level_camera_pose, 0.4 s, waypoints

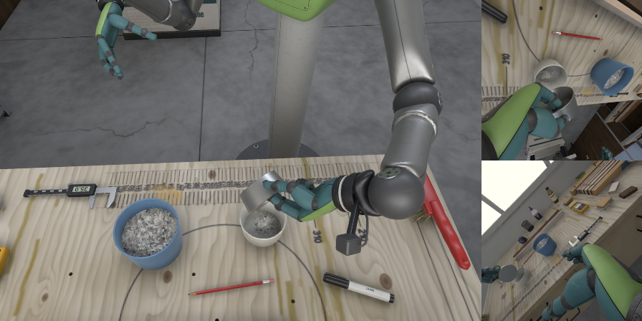R -261 474 658, 76 38 -53, -64 27 -72, 96, tips 15 -12 123, 21 106 124, 4 106 125, -13 107 122, -28 104 102. L 38 527 323, -83 4 55, 1 -99 10, 0, tips 17 -45 121, 20 -58 124, 7 -55 123, -10 -43 56, -22 -42 51. Camera 696, -2 81 59, 100 3 0
R435618415576538447436527428096t500500500i500500500m500500500r500500500l500500500 L509632331417504555501401510000t500500500i500500500m500500500r500500500l500500500

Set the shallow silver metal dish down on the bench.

L507627335425530559489406533000t504474485i500517492m498513492r500501500l501501501
